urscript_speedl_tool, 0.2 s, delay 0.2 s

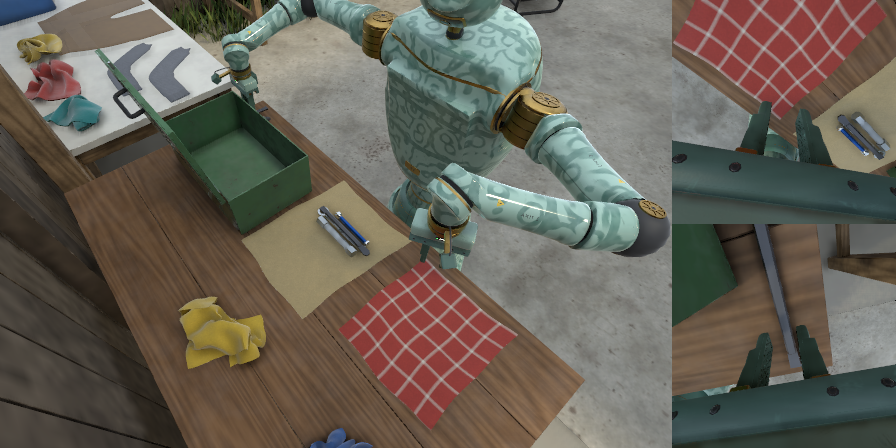R -324 821 1125, 0 100 0, -61 0 79, 28. L 186 665 396, 2 100 0, -93 2 37, 28. Base. Camera 863, -2 81 59, 100 2 0

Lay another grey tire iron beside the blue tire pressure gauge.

speedl(in_tool([0.000, 0.002, 0.032, 0.00, 0.00, 0.00]), a=5) # right
rq_move(190) # right
speedl(in_tool([0.000, 0.000, 0.000, 0.00, 0.00, 0.00]), a=5) # left
rq_move(189) # left
set_base([0.000, 0.000, 0.00])
